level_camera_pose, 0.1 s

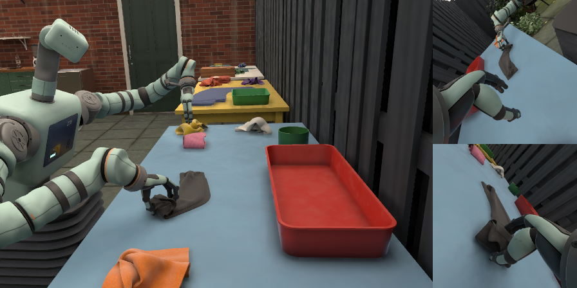R -156 404 816, 16 98 15, 70 -22 68, 46, tips 13 10 104, 18 68 105, 3 70 105. L -119 273 1270, 0 100 0, -16 0 99, 50, tips 13 -8 105, 18 -71 105, 3 -71 105. Base. Camera 425, -1 29 96, 100 4 0
R461601454516598515570478568046t500500500i500500500m500500500 L470568568500600500484500599050t500500500i500500500m500500500 B500500500

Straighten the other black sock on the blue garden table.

R461601454516598515570478568025t500511500i500488500m500488500
